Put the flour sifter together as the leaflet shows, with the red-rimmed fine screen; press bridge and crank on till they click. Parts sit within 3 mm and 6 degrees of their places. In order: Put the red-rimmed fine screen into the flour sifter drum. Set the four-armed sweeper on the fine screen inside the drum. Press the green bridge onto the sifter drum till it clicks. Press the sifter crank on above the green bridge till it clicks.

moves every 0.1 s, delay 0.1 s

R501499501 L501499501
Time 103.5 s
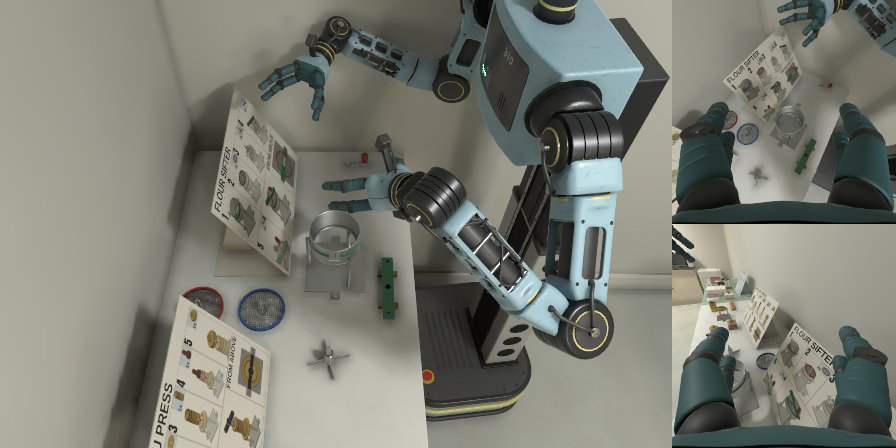C552 R473704496455516412411495545112t519434631i519566631m481566631r481434631e570715531 L512683416458561567586503550112t519566631i519434631m481434631r481566631e592694353

B501502500
B503509500
R501500499 L501500499 B505518500
B507527500
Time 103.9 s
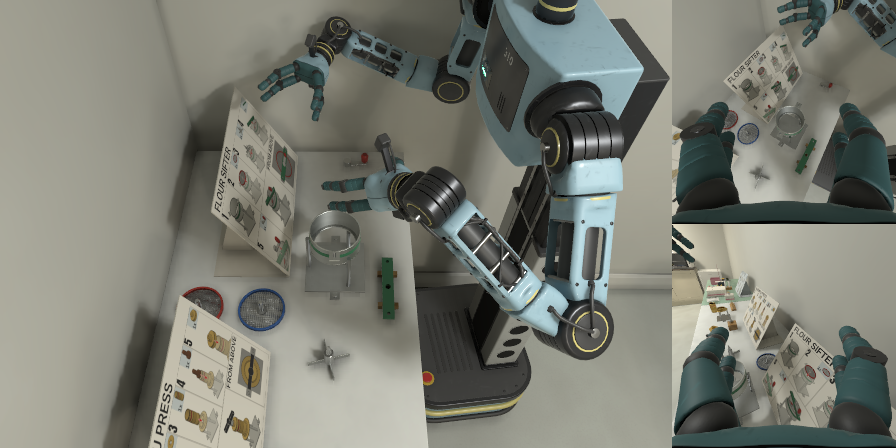C552 R473704495455516412411496545112t519434631i519566631m481566631r481434631e570715529 L512683415459561567586503550112t519566631i519434631m481434631r481566631e591694352

B510535500
B512542500
B514548500
B516554500
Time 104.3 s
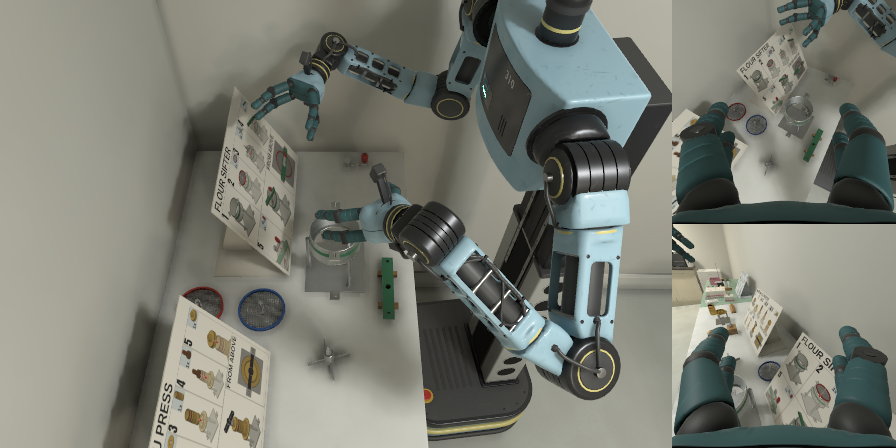C552 R470704477455516412411496545112t519434631i519566631m481566631r481434631e568715514 L509683397459561567586503550112t519566631i519434631m481434631r481566631e589694337

B517558500
B518561500
B518562500
B518563500
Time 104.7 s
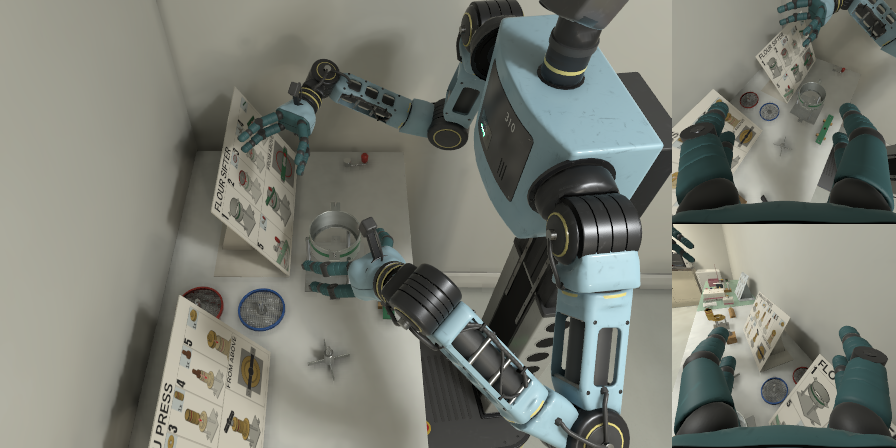C552 R466704451455516412411496545112t519434631i519566631m481566631r481434631e564715489 L505683371459561567586503550112t519566631i519434631m481434631r481566631e585694312

B518562501
B517561501
B516557500
B515552500
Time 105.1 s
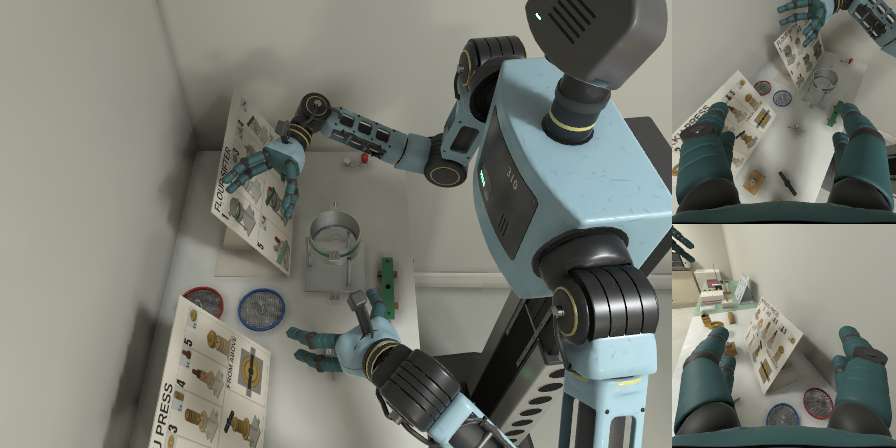C552 R461704423455516412411496545112t519434631i519566631m481566631r481434631e559715461 L500683343458561567586503550112t519566631i519434631m481434631r481566631e581694284

B514546500
B512540500
R501500504 B509532500
B507524500
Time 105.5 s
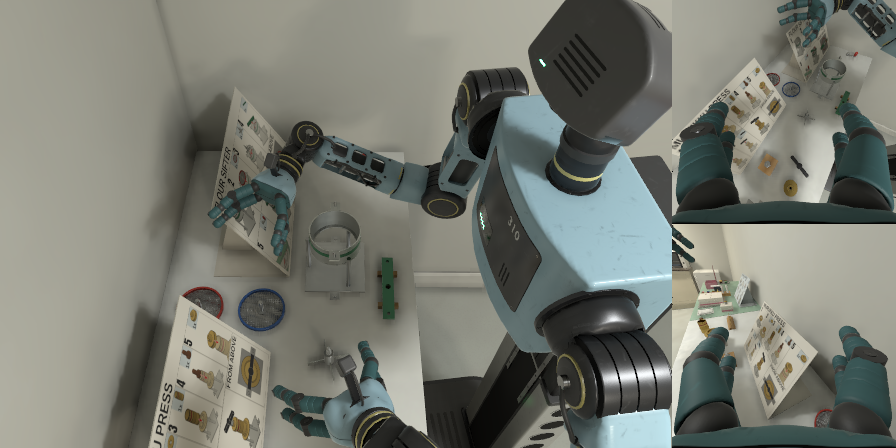C552 R459704404455516412411495545112t519434631i519566631m481566631r481434631e556715440 L498683325459561568586503550112t519566631i519434631m481434631r481566631e577694263

B505515500
B502507500
hold
hold
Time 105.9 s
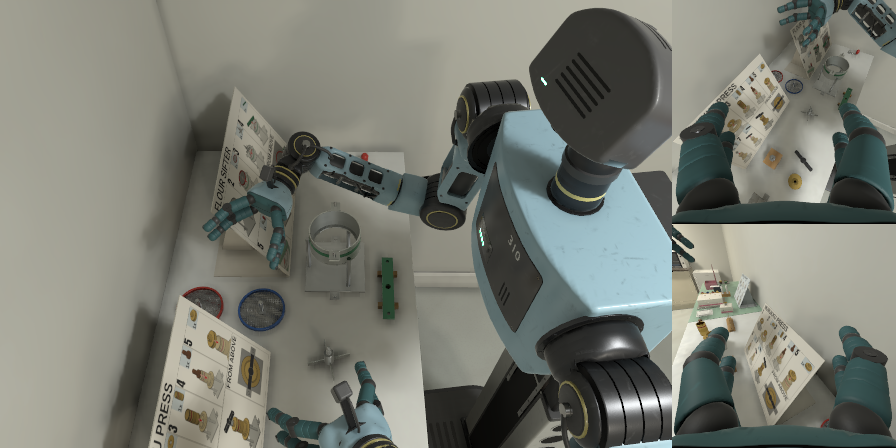C552 R457704397455516412411495545112t519434631i519566631m481566631r481434631e555715433 L496683317458561568586503550112t519566631i519434631m481434631r481566631e576694255

hold
hold
hold
Re502499510
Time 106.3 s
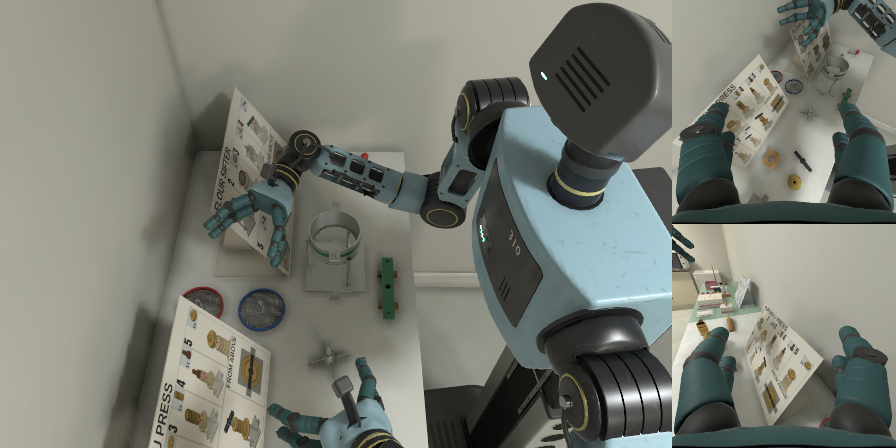C552 R458704398455516412411496545112t519434631i519566631m481566631r481434631e555715433 L497683318458561567586503550112t519566631i519434631m481434631r481566631e576694256

Re505494531
Re508488551
Re507481562
R502500502e504475564
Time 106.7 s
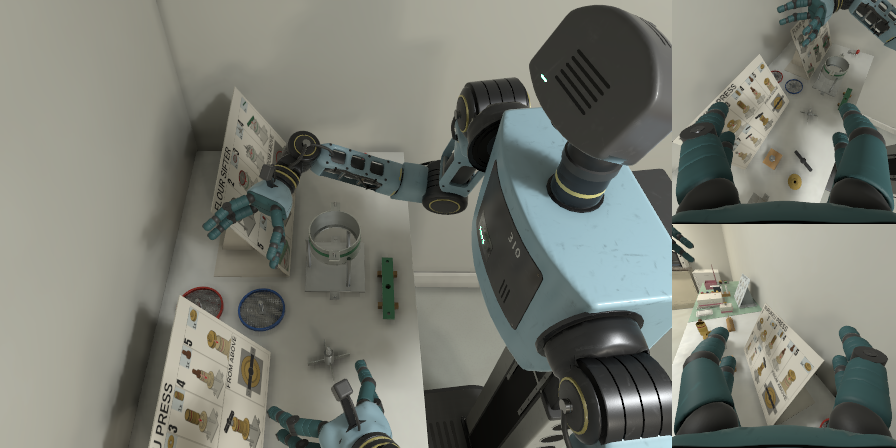C552 R457703397455516412411495545112t519434631i519566631m481566631r481434631e556714441 L496683318458561567586503550112t519566631i519434631m481434631r481566631e576694255

Re500469562
Re496465558
Re493461553
Re490459547
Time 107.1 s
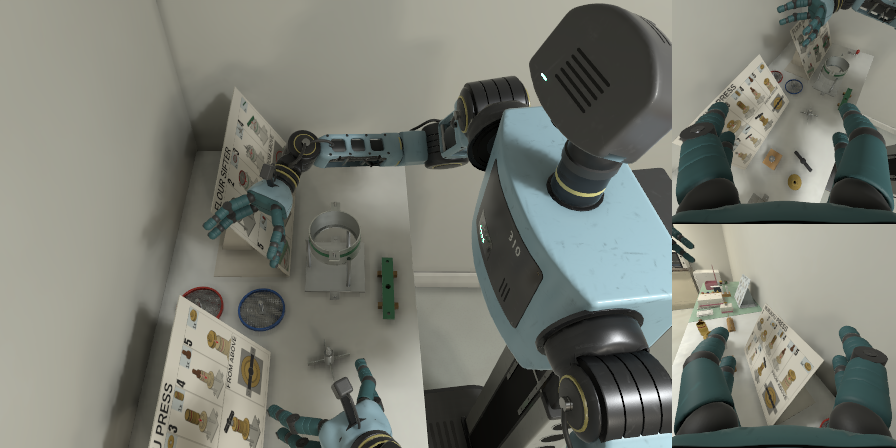C552 R457703398455516412411495545112t519434631i519566631m481566631r481434631e556705461 L496683318458561567586503550112t519566631i519434631m481434631r481566631e576694256

Re488460540
Re490470527
hold
hold
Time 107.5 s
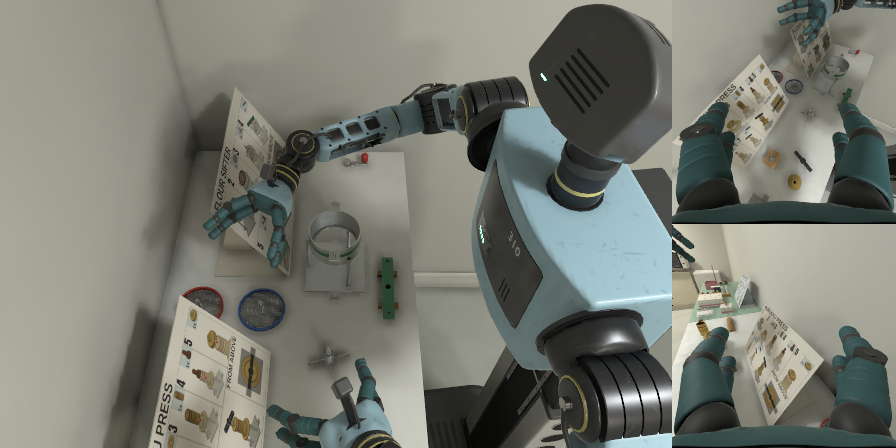C552 R457704398455516412411496545112t519434631i519566631m481566631r481434631e553692475 L496683318458561567586503550112t519566631i519434631m481434631r481566631e576694255

hold
hold
hold
R501502500 L501502500
R501508500e499509500 L501508500e500508500
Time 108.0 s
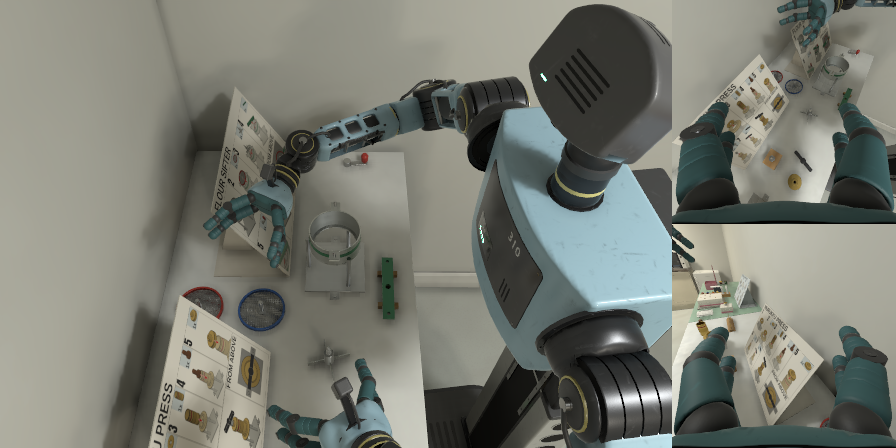C552 R457704398455516412411496545112t519434631i519566631m481566631r481434631e553691476 L496683318458561567586503550112t519566631i519434631m481434631r481566631e576694255

R501516500e499517500 L501516500e499517500
R501525500e500525500 L502525500e500525500
R501531500e500530498 L501531500e502529501
R501532500e500531498 L501532500e503530501
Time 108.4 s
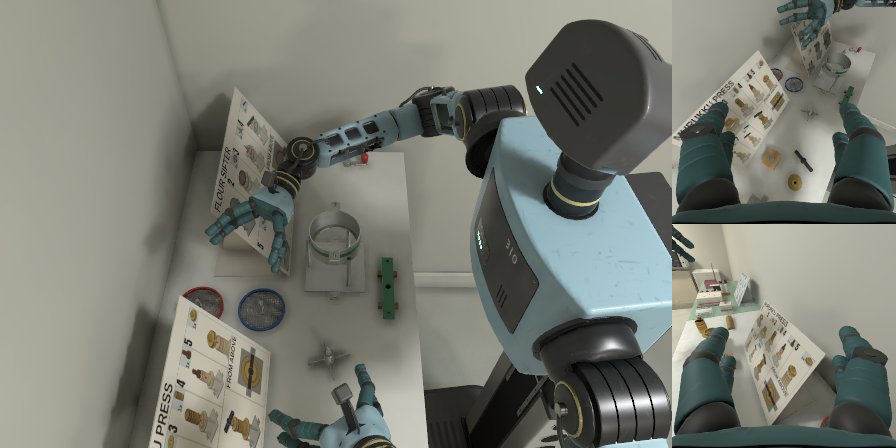C552 R457710398455516412411496545112t519434631i519566631m481566631r481434631e552695476 L496689318458561567586503550112t519566631i519434631m481434631r481566631e576698256

R502530500e500530499 L501530500e501529501
R502529500e500529499 L502529500e501528500
R502528500e500528500 L502528500e500528500
R501527500e499528500 L501527500e499528500
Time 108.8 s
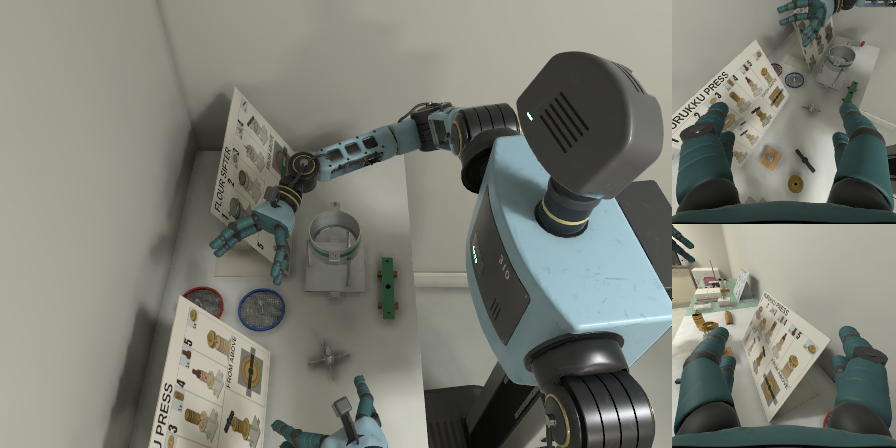C552 R457720398455516412411496545112t519434631i519566631m481566631r481434631e553705476 L497700318458561567586503550112t519566631i519434631m481434631r481566631e577708256

R501527499e499528500 L501527500e499528500
R501527500e499528500 L501528500e500528500
R501527500e500528500 L501527500e500527500
R501526500e500527500 L501526500e500527500
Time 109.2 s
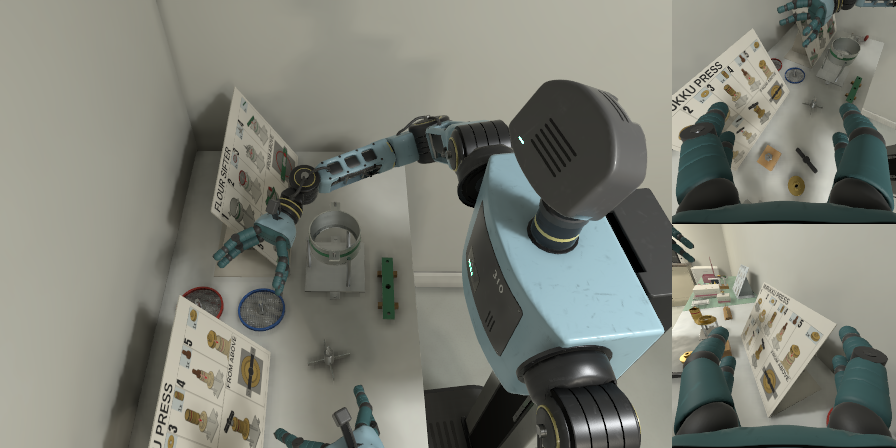C552 R457729398455516412411496545112t519434631i519566631m481566631r481434631e553714476 L496709318458561567586503550112t519566631i519434631m481434631r481566631e577717256

R501522500e499525501 L501522500e497525499
R501516500e499520503 L501516500e495521498
hold
hold
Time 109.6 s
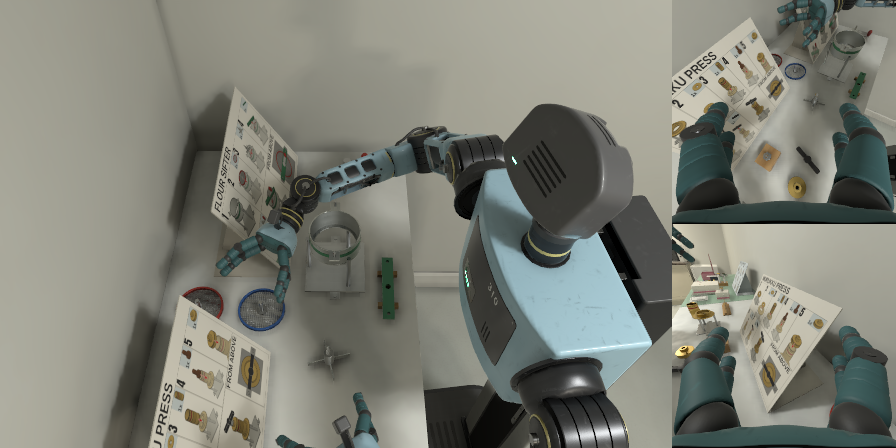C552 R457736398455516412411496545112t519434631i519566631m481566631r481434631e553722476 L496716318458561567586503551112t519566631i519434631m481434631r481566631e577726256

hold
hold
R497503502505500496500t500509500i500491500m500491500r500509500
R491505504511500491500t500512500i500488500m500488500r500512500
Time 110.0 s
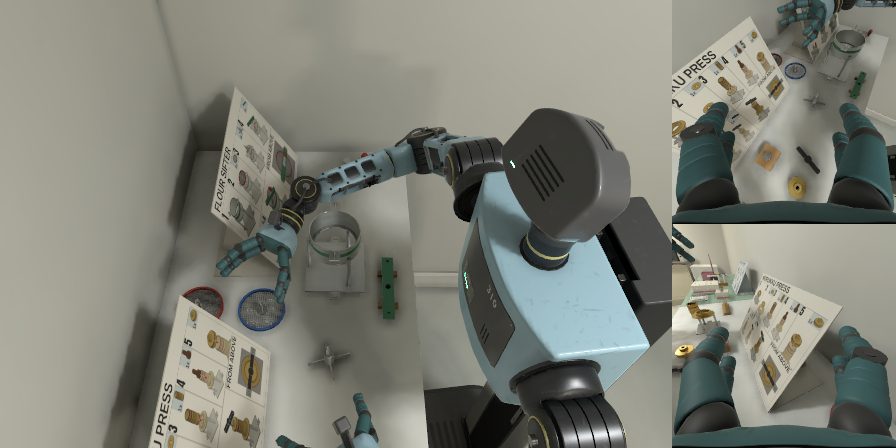C552 R457737398455516412411496545112t519434631i519566631m481566631r481434631e552724476 L496716318458561567586503550112t519566631i519434631m481434631r481566631e576727255

R484509507519500486500t500511500i500489500m500489500r500511500
R479511510524501482500t500511499i500490499m500490499r500510499
R475514513528504481500t500511500i500489500m500489500r500511500
R472515515530507480500t500511500i500489500m500489500r500511500 L502500499
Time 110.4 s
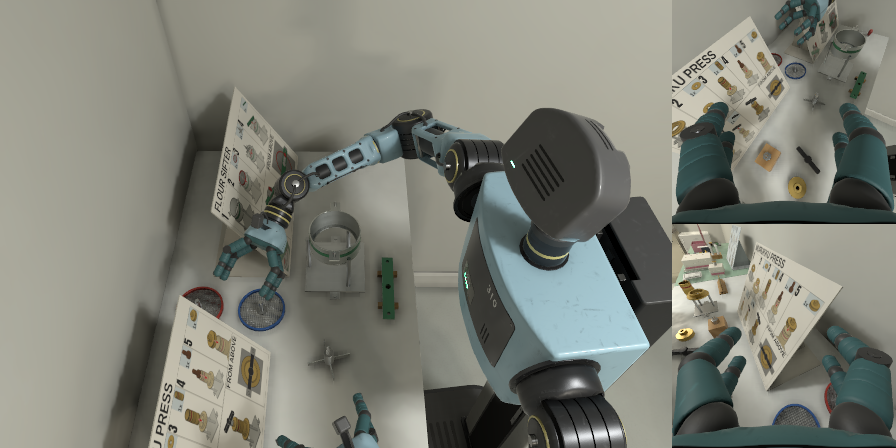C552 R452740399460540418410501544086t519450631i519552631m481552631r481448631e543715480 L496716318458561567586503550112t519566631i519434631m481434631r481566631e576727255

R470517516531511481500t500512500i500488500m500488500r500512500
R468517515530514483500t500512500i500489500m500489500r500511500
R465519515529518485500t500512500i500489500m500489500r500511500
R463521514527522487500t500505500i500488500m500488500r500512500 L501500500
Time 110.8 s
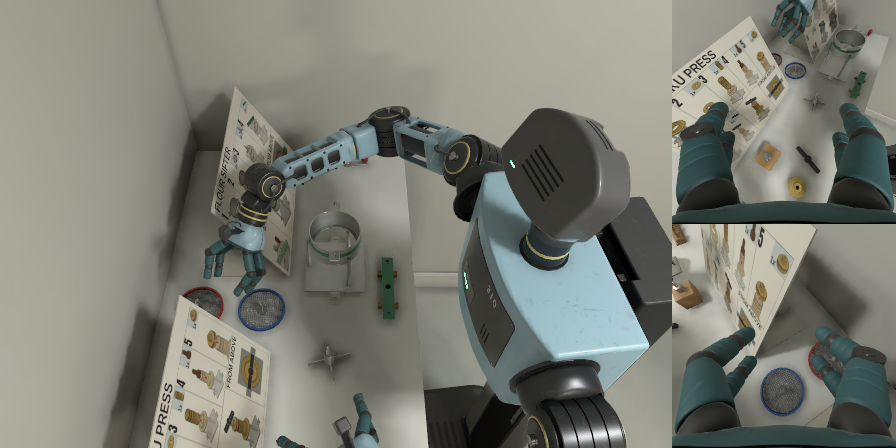C552 R442747405464573441416503554058t519464631i519539631m481539631r481461631e530709477 L497716318458561567586503550112t519566631i519434631m481434631r481566631e576727256

R462524514524526489500t500505500i500495500m500495500r500505500
R461526513519530491500t500503500i500495500m500495500r500505500
R461528512514533493500t500505499i500494499m500494499r500506499
R462530511508535495500t500513497i500481495m500481495r500519495
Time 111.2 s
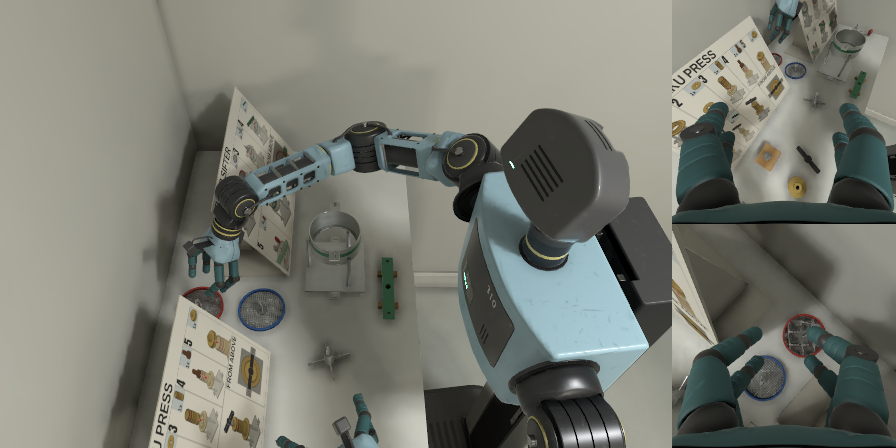C552 R429756410463589473435496576044t519470631i519531631m481531631r481469631e517710466 L496716318458561567586503550112t519566631i519434631m481434631r481566631e576727256

R466532509503536497500t500501500i500499500m500499500r500501500
R470534507499536498500t500497501
R477535505496534498500i500508502m500508502r500492502
R484535504495530499500
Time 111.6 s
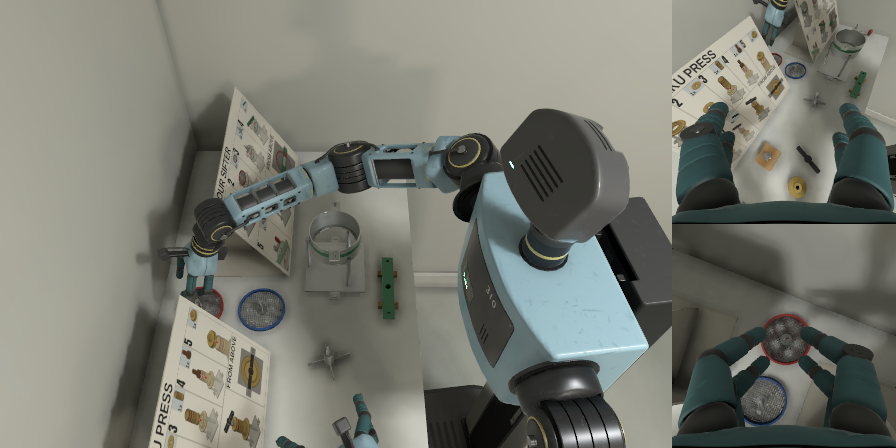C552 R418765414460591491465495594034t519474631i519525630m481525630r481475630e509712453 L496716318458561567586503550112t519566631i519434631m481434631r481566631e576727256

R491532502496522499500
R497527500497513500500
R501518499
hold
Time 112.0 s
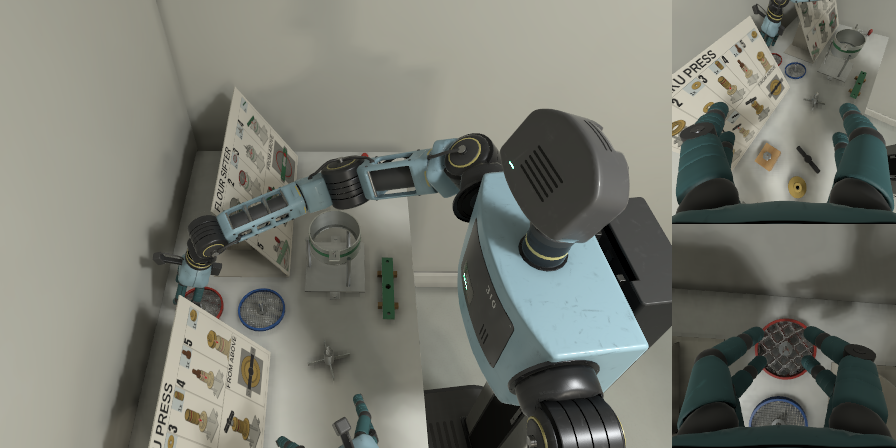C552 R413776415461592498493499600040t519472631i519528631m481528631r481472631e506714444 L496716318458561567586503550112t519566631i519434631m481434631r481566631e576727256

hold
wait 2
R501500500
hold
hold
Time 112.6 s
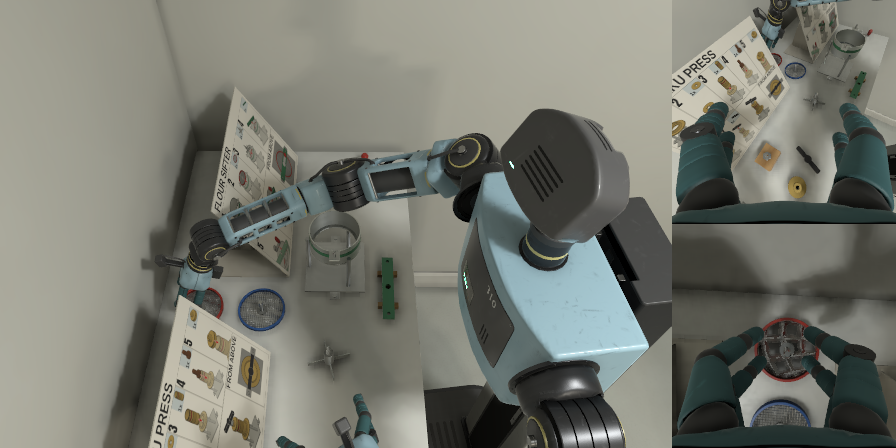C552 R413778415460592498494500600040t519472631i519528631m481528631r481472631e506715443 L496716318458561567586503550112t519566631i519434631m481434631r481566631e576727256

hold
hold
hold
R502499500
hold
R502499501
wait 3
R500506502t500505500i500495500m500495500r500505500
R499514504
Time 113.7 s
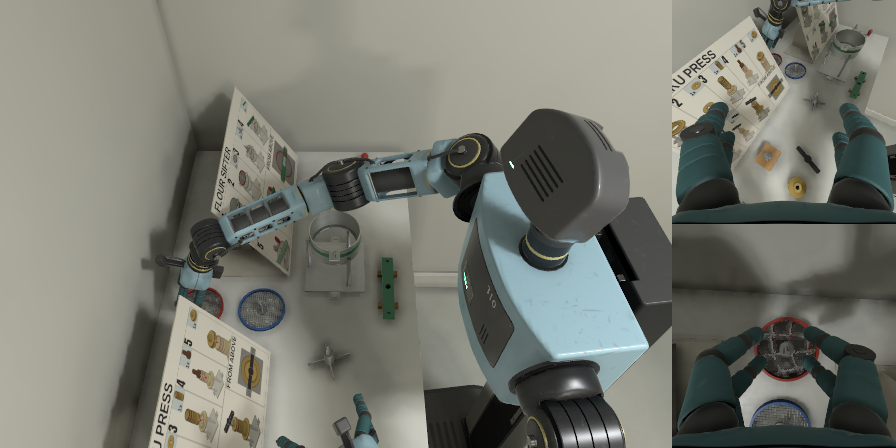C552 R413778415460592498494500600040t519472631i519528631m481528631r481472631e506715443 L496716318458561567586503550112t519566631i519434631m481434631r481566631e576727256

R499520505t500505500i500495500m500495500r500505500
R499521503t500505500i500495500m500495500r500505500
R500520502t500505500i500495500m500495500r500505500
R501518501t500505500i500495500m500495500r500505500
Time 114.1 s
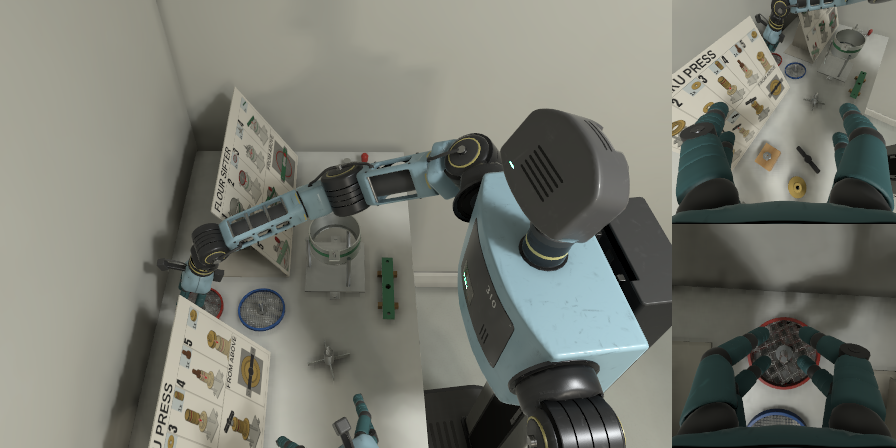C552 R413784416460592498494500600028t519478631i519522631m481522631r481478631e506715441 L496716318458561567586503550112t519566631i519434631m481434631r481566631e576727256

R502512501t500505500i500495500m500495500r500505500
Rt500505500i500495500m500495500r500505500
Rt500505500i500495500m500495500r500505500
Rt500505500i500495500m500495500r500505500
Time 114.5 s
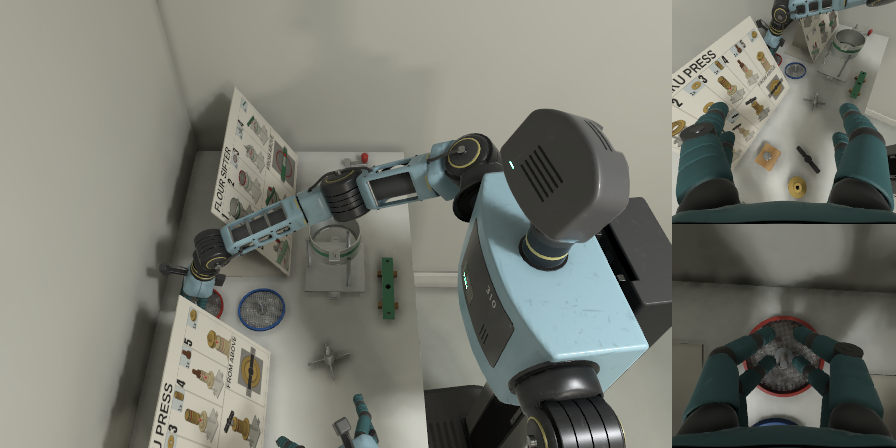C552 R413788416460592498494500600016t519485631i519517631m481517631r481483631e506716438 L496716318458561567586503550112t519566631i519434631m481434631r481566631e576727256

Rt500505500i500495500m500495500r500505500
Rt500505500i500495500m500495500r500505500
Rt500506500i500495500m500495500r500503500
Rt500506500i500495500m500500499r500500499
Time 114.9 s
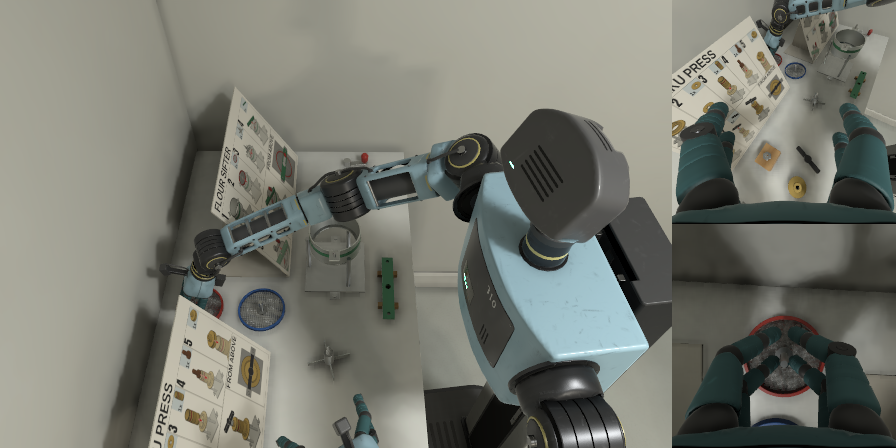C552 R413788416460592498494500600004t519491631i519511631m481513632r481487632e506716438 L497716318458561567586503550112t519566631i519434631m481434631r481566631e576727256

Ri500495500m500500499r500500499
Rt500501499i500498499m500496498r500504498
Rt500503498i500494497m500490497r500509497
Ri500495497m500492498r500508498
